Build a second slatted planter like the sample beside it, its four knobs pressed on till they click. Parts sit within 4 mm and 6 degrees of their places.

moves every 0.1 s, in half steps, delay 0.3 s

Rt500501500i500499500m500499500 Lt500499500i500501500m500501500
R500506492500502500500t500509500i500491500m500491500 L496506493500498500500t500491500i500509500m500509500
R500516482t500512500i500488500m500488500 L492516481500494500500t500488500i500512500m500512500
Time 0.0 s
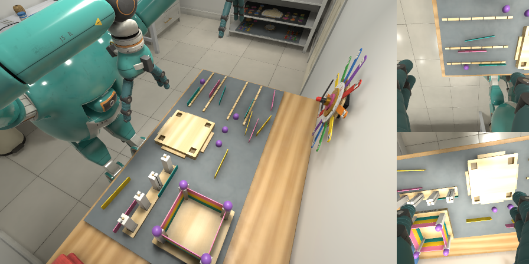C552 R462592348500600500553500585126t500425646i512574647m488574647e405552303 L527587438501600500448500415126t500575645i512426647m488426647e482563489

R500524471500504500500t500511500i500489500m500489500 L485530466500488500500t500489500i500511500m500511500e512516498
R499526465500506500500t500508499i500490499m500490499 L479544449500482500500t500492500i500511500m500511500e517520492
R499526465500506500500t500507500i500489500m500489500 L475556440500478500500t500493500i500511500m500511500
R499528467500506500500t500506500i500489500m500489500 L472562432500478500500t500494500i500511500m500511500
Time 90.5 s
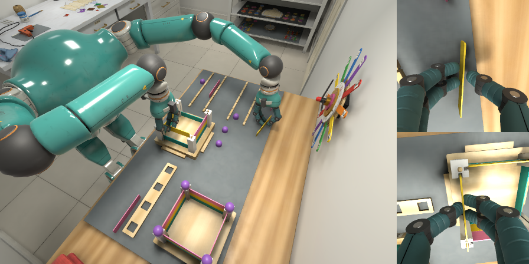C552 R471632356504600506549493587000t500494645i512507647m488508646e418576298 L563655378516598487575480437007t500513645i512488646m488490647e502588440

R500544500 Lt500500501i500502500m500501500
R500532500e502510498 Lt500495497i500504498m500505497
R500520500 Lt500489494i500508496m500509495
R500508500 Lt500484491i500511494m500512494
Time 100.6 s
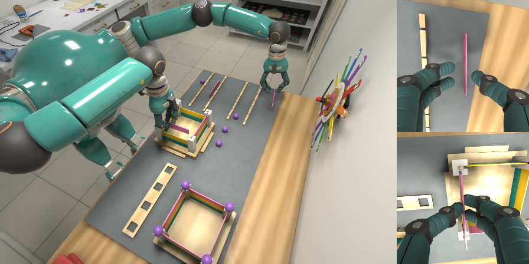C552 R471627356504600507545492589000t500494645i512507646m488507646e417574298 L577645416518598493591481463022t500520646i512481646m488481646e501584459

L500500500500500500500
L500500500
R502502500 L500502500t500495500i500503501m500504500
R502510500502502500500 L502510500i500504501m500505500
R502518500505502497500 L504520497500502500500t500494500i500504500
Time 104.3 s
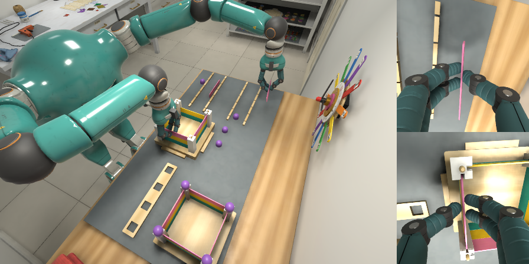C552 R471637356505599509546490588006t500488645i512511647m488512646e417579296 L568637411516599494592483465000t500506645i512492646m488492646e500580461

R474436464496500503500 L401470465502504508500e485474517
R461448441495500503500 L401474465504502507500
R453458428495500503500e441478461 L401476463504502507500
R450468425495500503500e437482460 L401478463502504508500
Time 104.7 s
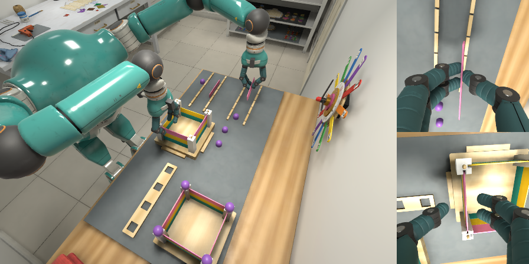C552 R470625353504600508546491588038t500472646i512527647m488527646e415574296 L546629405511599496592488462000t500506645i512492646m488492646e496573468

R447478423493498504500 L401480465502504508500
R447486423495498503500 L399482466504504507500
R450498427495500503500 L399486464504504507500
R458510437495500503500 L399488466504504507500
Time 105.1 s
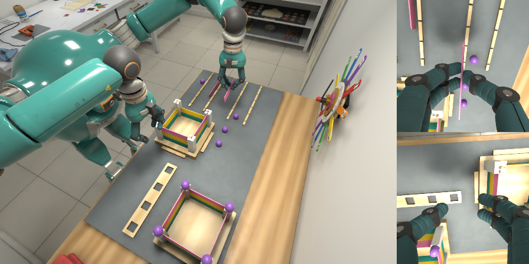C552 R459617338503600504547495588039t500471646i512528647m488528646e403569289 L524625397506600498591494460000t500506645i512492646m488492646e494568469

R476520462 L399490466502504508500
R491526486 L399494466502504508500e495476466
R497518496 L399498464502504508500e494474460
L401502465504502507500
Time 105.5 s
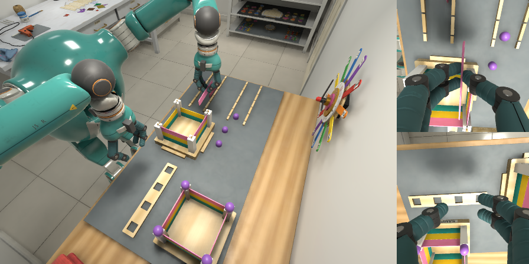C552 R449617323501600500546499589040t500471646i512528647m488528646e390571281 L502621390501600500590499457000t500506645i512492646m488492646e493564466

R500502500 L405512466504502507500
L418524470501504506500
L445532481501502506500
L474532491
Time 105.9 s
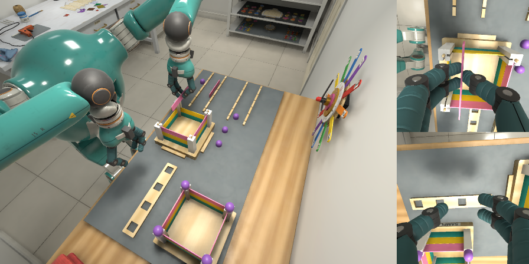C552 R448620322500600500546500589040t500471646i512528647m488528646e388573279 L479621383496600502590504456000t500506645i512492646m488492646e492559458

L493520497
hold
L500500500
hold
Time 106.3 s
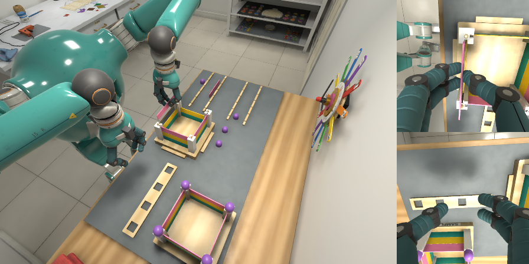C552 R448620322500600500546500589040t500471646i512528647m488528646e388573279 L469628380494600504589507455000t500506645i512492646m488492646e492559450

hold
L502506500498500498500
L504512497497500495500
L502514500
L500512500
L502514500
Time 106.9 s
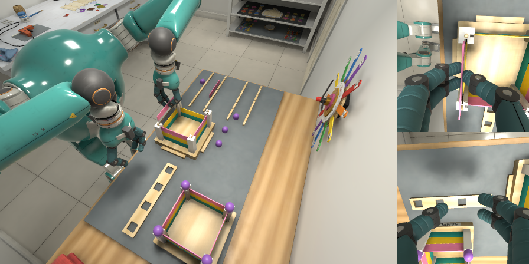C552 R448620322500600500546500589040t500471646i512528647m488528646e388573279 L469628380494600503589507455000t500506645i512492646m488492646e493560450

L500516500
L500524500e501502496
L500530500
L500526500
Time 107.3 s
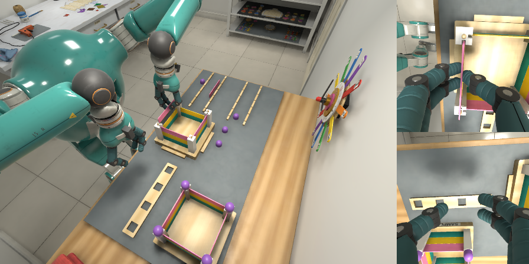C552 R448620322500600500546500589040t500471646i512528647m488528646e388573279 L470631379496600502589505455000t500506645i512492646m488492646e493561450

L500518500
L500508500
hold
hold
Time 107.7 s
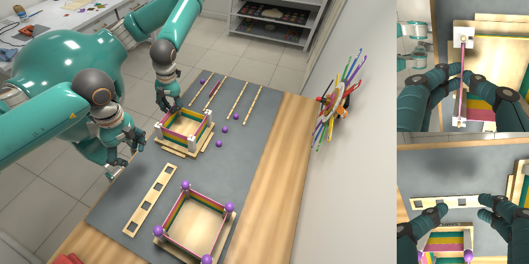C552 R448620322500600500546500589040t500471646i512528647m488528646e388573279 L470637379496600502589505455000t500506645i512492646m488492646e494562449

Lt500489495i500510496m500510496
Lt500496499i500503499m500503499
Lt500501500i500499500m500499500
Lt500502500i500498500m500498500
Lt500503499i500497499m500497499
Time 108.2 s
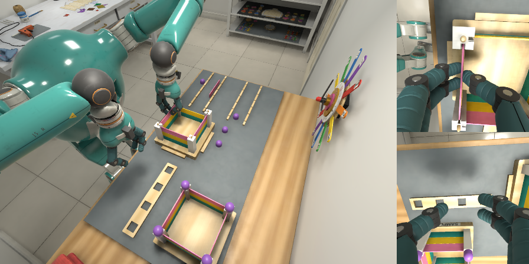C552 R448620322500600500546500589040t500471646i512528647m488528646e388573279 L469638379496600502589505455000t500506645i512492647m488492646e494562448

Lt500504500i500496500m500496500
Lt500512500i500490500m500490500
Li500492500m500492500
Lt500508500
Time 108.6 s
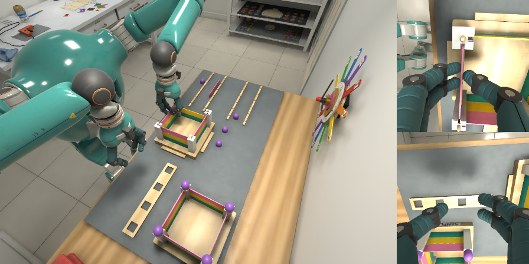C552 R448620322500600500546500589040t500471646i512528647m488528646e388573279 L470638379496600502589505455002t500509645i512490646m488490646e494562448

Li500498500m500498500
hold
hold
hold
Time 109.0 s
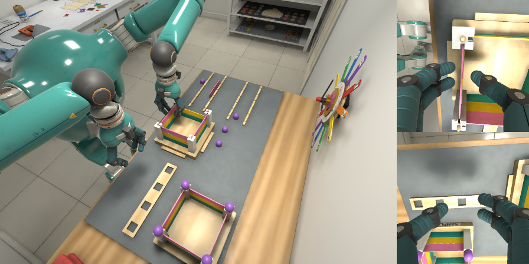C552 R448620322500600500546500589040t500471646i512528647m488528646e388573279 L470638379496600502589505455022t500520646i512481646m488481646e494562448

L500498500
L500496500
L500484500
L502466502
L506446509
L515438521500500498500
L534452546499500496500
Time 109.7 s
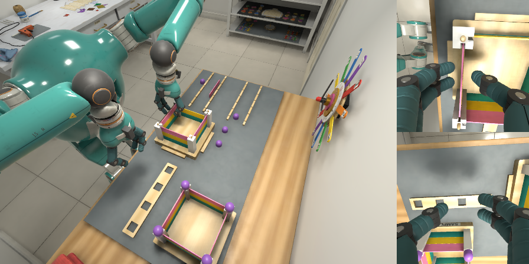C552 R448620322500600500546500589040t500471646i512528647m488528646e388573279 L470636379496600502589505455022t500520646i512481646m488481646e494562449

L553474569497500496500e491508586
L562494581497500496500e489518596
L560506584499500494500
L560514582499500494500
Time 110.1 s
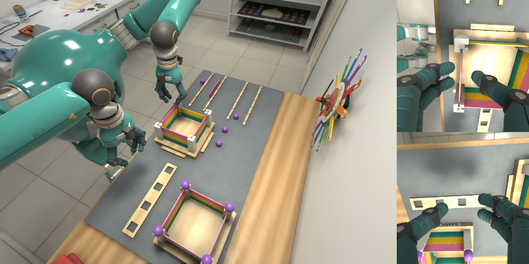C552 R448620322500600500546500589040t500471646i512528647m488528646e388573279 L474625384497600502589503455022t500520646i512481646m488481646e492559457

R500500500 L559520580499500494500
L561524579499500494500
L559526580499500494500
L559530578
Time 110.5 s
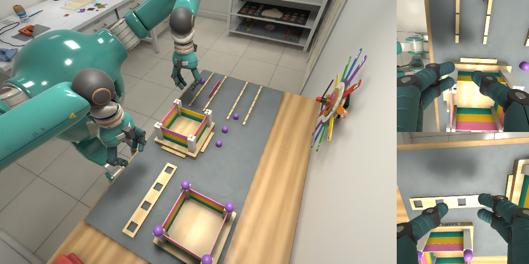C552 R448620322500600500546500589040t500471646i512528647m488528646e388573279 L487625402500600499589499454022t500520646i512481646m488481646e490565478

L556534576499500496500
L556538574499500494500
L556542572499500494500
L550548565499500494500
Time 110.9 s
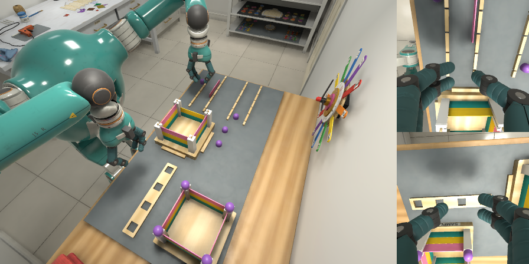C552 R448620323500600500546500589040t500471646i512528647m488528646e388573279 L500631419503600497589496454022t500520646i512481646m488481646e484574494

L539550553499500494500
L523544530
L509536513
L502520502
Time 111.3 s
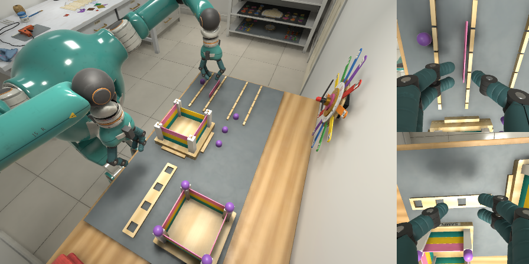C552 R448620323500600500546500589040t500471646i512528647m488528646e388573279 L513641434507600496589492454022t500520646i512481646m488481646e477580505

hold
hold
hold
L508492500505500513500
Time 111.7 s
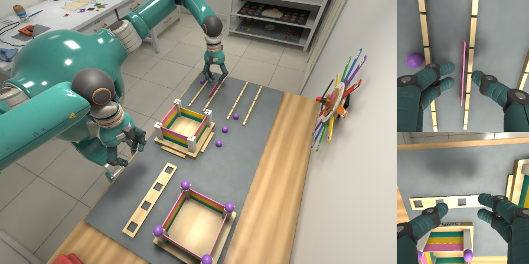C552 R448620323500600500546500589040t500471646i512528647m488528646e388573279 L516648438508600496588491454022t500520646i512481646m488481646e476581507

L515486501511500524500
L515498501511500522500
L508510500507500515500
L502510502e509492486
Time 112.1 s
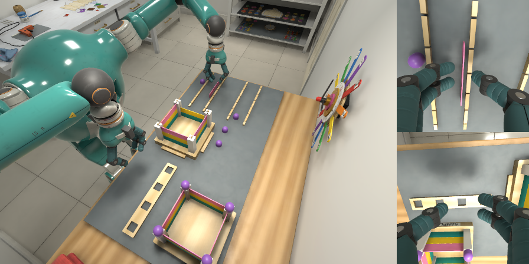C552 R448620323500600500546500589040t500471646i512528647m488528646e388573279 L517647438502600498589497454022t500520646i512481646m488481646e477581506

hold
hold
hold
L496504503496500493500t500496500i500504500m500503500
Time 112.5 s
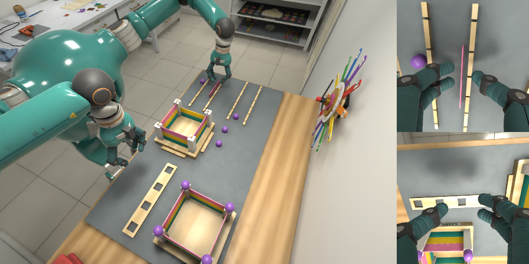C552 R448620323500600500546500589040t500471646i512528647m488528646e388572279 L518648439493600503589507454022t500520646i512481646m488481646e482579500

L493510506493500485500t500495500i500505500m500504500
L495520503493500487500t500495500
L498526500t500495500i500505500m500504500
L502528500t500495500i500505500m500504500
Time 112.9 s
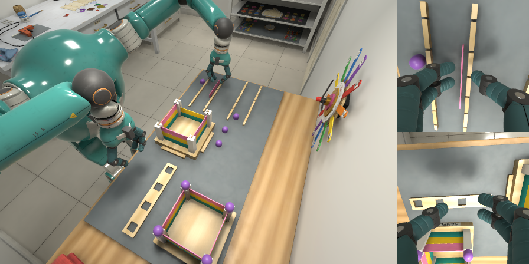C552 R448620322500600500546500589040t500471646i512528647m488528646e388572279 L518649439497600501589503454019t500519646i512483647m488482646e481579501

L500524500t500495500i500505500m500504500
L500514500t500495500i500505500m500504500
Lt500495500i500505500m500504500
Lt500495500i500505500m500504500
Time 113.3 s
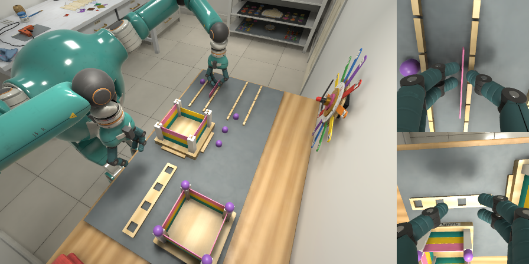C552 R448620322500600500546500589040t500471646i512528647m488528646e388572279 L518654439501600499589499454008t500512646i512488647m488487646e479581504

Lt500495500i500504500m500504500
Lt500499500i500501500m500505500
L496504503t500496498i500503498m500502499
L496492503t500490495i500508496m500506497
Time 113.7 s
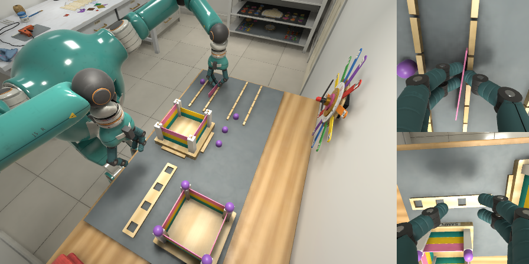C552 R448620322500600500546500589040t500471646i512528647m488528646e388572279 L518654439502600499589498454000t500509646i512493647m488491646e479581503

L498476502t500483491i500512494m500510495
L500456498500506500500m500511495
L496446491500516502500i500512494
L492448479502526502500
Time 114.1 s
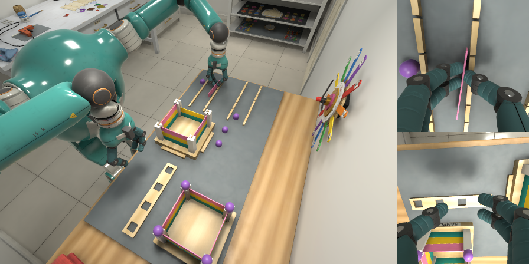C552 R448620323500600500546500589040t500471646i512528647m488528646e388573279 L518653439501600499589499454000t500508645i512494646m488492646e479581504

L489454466502534502500
L485460458502538502500m500511495
L482464453502538502500
L482468451500538502500
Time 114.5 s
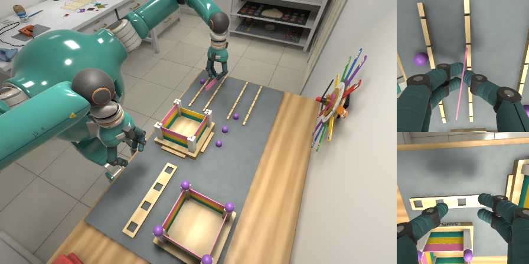C552 R448620323500600500546500589040t500471646i512528647m488528646e388572279 L516642436501600500581499442000t500507645i512494646m488492646e479579503

L481472449501538504500e521476461
L483474448502538502500
L483474446502538502500
L481478447500538502500
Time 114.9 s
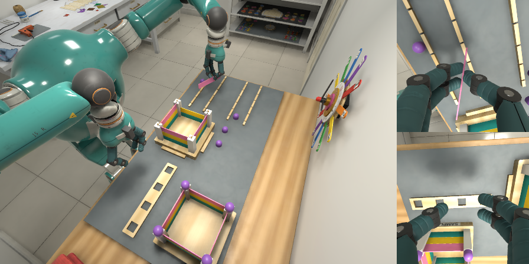C552 R448620323500600500546500589040t500471646i512528647m488528646e388572279 L512635426499600501562501421000t500507645i512494646m488492646e484576497

L481480447500538502500
L481480447502538500500
L481480445502538500500
L481482445502538502500
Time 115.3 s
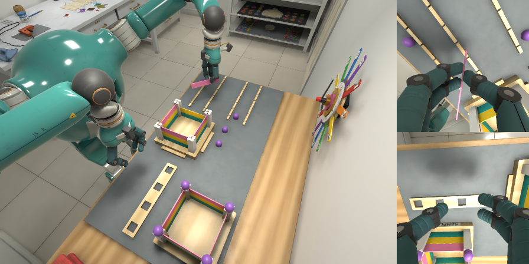C552 R448620323500600500546500589040t500471646i512528647m488528646e388572279 L508629415499600503537503407000t500507645i512494646m488492646e488571487

L481486445502538502500e511480447
L481486445500536500500
L480486443500538500500
L480490443502538500500
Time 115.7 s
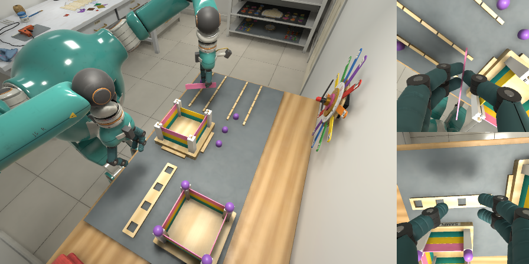C552 R448620323500600500546500589040t500471646i512528647m488528646e388572279 L504625403499600505509505401000t500507645i512494646m488492646e492568476

L480496443502538500500
L478502443502538500500
L479508447502536500500
L486518462500528500500e504500460
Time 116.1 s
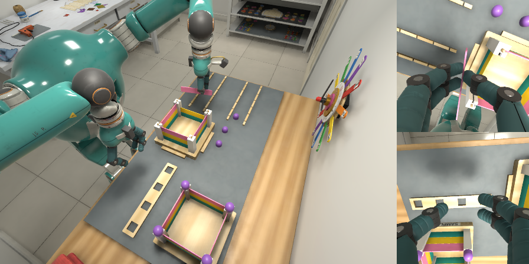C552 R448620323500600500546500589040t500471646i512528647m488528646e388573279 L499623391501600506480506402000t500507645i512494646m488492646e494565464

L494526479500520500500e504504479
L498520492500512500500e502504489
Re498494502 L500508498
hold
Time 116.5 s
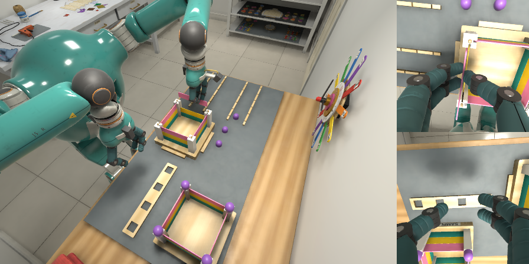C552 R448620322500600500546500589040t500471646i512528647m488528646e388573279 L495626381503600507458507410000t500507645i512494646m488492646e495564453

hold
L500502500498490500500
L500504500498484500500
L500504502498488500500
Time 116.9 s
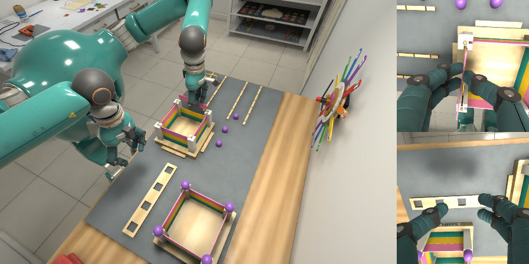C552 R448620323500600500546500589040t500471646i512528647m488528646e388572280 L495627380503600507454508411000t500507645i512494646m488492646e495565452

L500504500
L500508500
L500510500
L500514500
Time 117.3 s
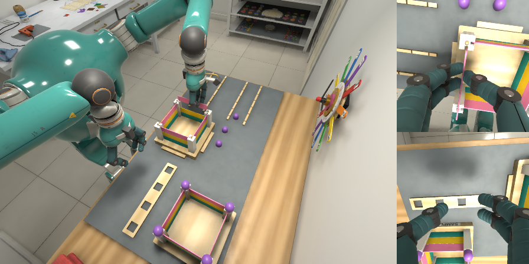C552 R448620323500600500546500589040t500471646i512528647m488528646e388572280 L495628380503600506462506408000t500507645i512494646m488492646e495565452

L500516500
L500524500
L500530500
L500526500
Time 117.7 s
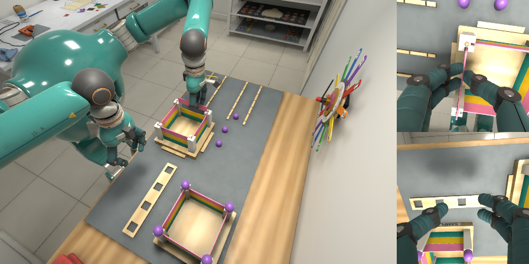C552 R448620323500600500546500589040t500471646i512528647m488528646e388572280 L495631380503600506462506408000t500507645i512494646m488492646e496566452

L500518500
hold
L500502500i500512495m500512494
hold
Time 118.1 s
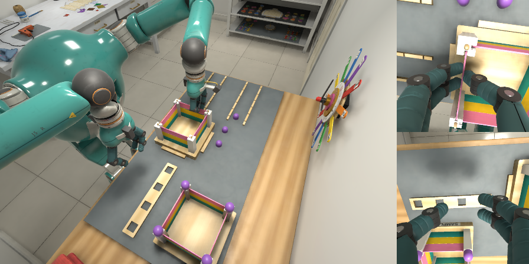C552 R448620323500600500546500589040t500471646i512528647m488528646e388572280 L495636380503600506462506408000t500507645i512494646m488492646e497568452

hold
hold
Lt500492497i500506498m500506498
Lt500499500i500501500m500500501
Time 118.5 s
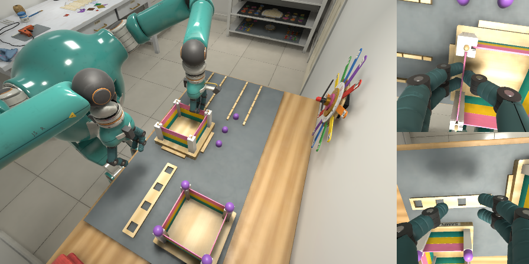C552 R448620323500600500546500589040t500471646i512528647m488528646e388572280 L495637380503600506462506408000t500507645i512494646m488493646e497569452

Lt500502500i500499500m500498500
Lt500503499i500497499m500497499
Lt500503499i500496499m500497499
Lt500508500i500490500m500492500
Lt500516501i500483501m500484501
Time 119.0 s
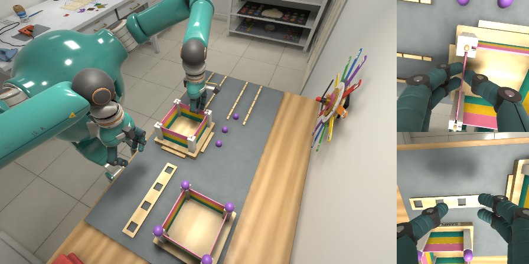C552 R448620323500600500546500589040t500471646i512528647m488528646e388572280 L495637380503600506462506408000t500509646i512493647m488491647e497569452

Lt500517501i500483501m500484501
Lt500512500i500488500
hold
hold
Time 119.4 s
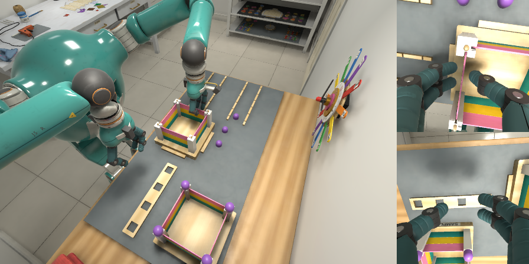C552 R448620323500600500546500589040t500471646i512528647m488528646e388572280 L495637380503600506462506408022t500520646i512481647m488481646e497569452

hold
Li500499500
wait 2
L500498500
L500490500
L500474500
L511458502
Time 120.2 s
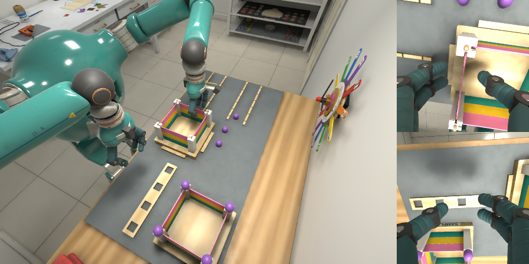C552 R448620323500600500546500589040t500471646i512528647m488528646e388572280 L495637380503600506462506408040t500529645i512472647m488472647e497569452

L528444507
L554452513498504502500
L582476520e500502518
L597506525496504503500e505514515
